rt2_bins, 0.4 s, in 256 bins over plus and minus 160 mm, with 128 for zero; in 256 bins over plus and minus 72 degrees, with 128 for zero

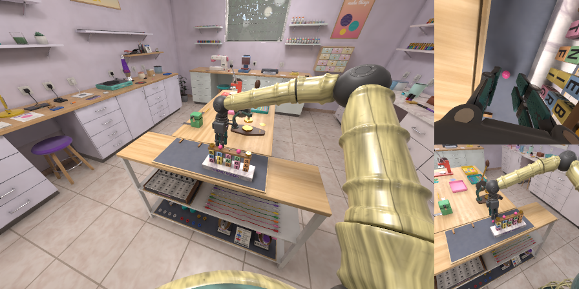R 800 -184 90, 0 0 -100, -82 58 0, 34. Base. Head -12 36. Camera 136 -18 578, 79 -17 -59, -21 -98 0

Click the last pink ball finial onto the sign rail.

0 130 130 117 128 128 131 178 128 128 128 128 128
